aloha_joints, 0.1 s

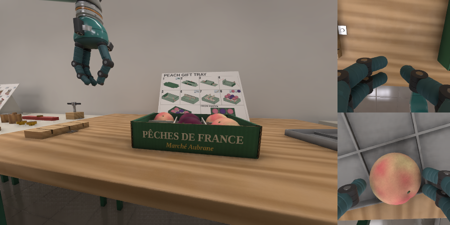R joints 139 100 -112 97 106 -82 20, 496 -440 60, -1 1 -100, 100 1 -1, 70, tips 0 -44 146, 12 43 147, -12 44 147. L joints 123 92 -66 112 -68 103 -38, 453 293 171, 1 0 -100, 1 -100 0, 15, tips 0 17 146, 12 -16 147, -12 -15 147. Torso joints 333. Base. Camera 179 20 116, 97 21 -12, 21 -98 0
[2.145, 1.602, -1.149, 1.951, -1.194, 1.799, -0.658, 0.12, 0.000, 0.017, 0.146, 0.012, -0.016, 0.147, -0.012, -0.015, 0.147, 2.422, 1.744, -1.948, 1.693, 1.858, -1.427, 0.357, 0.56, 0.000, -0.044, 0.146, 0.012, 0.043, 0.147, -0.012, 0.044, 0.147, 0.333, 0.000, 0.000, 0.000]

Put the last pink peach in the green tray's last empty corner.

[2.145, 1.602, -1.149, 1.951, -1.194, 1.799, -0.657, 0.12, 0.000, 0.017, 0.146, 0.012, -0.016, 0.147, -0.012, -0.016, 0.147, 2.422, 1.744, -1.948, 1.694, 1.858, -1.427, 0.356, 0.52, 0.000, -0.040, 0.146, 0.012, 0.039, 0.147, -0.012, 0.040, 0.147, 0.333, 0.000, 0.000, 0.000]
